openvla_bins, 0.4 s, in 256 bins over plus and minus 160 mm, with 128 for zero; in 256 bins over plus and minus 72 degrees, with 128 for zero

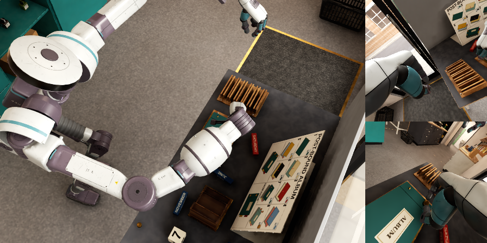R 219 7 1670, 1 48 88, 21 -86 47, 9, tips 24 37 133, 26 79 136, 9 54 93. L 289 -381 1636, 1 49 87, -87 -43 25, 2, tips 21 -41 153, 24 -74 155, 9 -54 92. Base. Camera 2372, -1 -49 -87

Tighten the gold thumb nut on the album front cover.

128 128 128 128 124 121 20 128 128 128 128 128 128 128 128 128 128 128 128 128 128 128 5 128 128 128 128 128 128 128 128 128 128 128 128
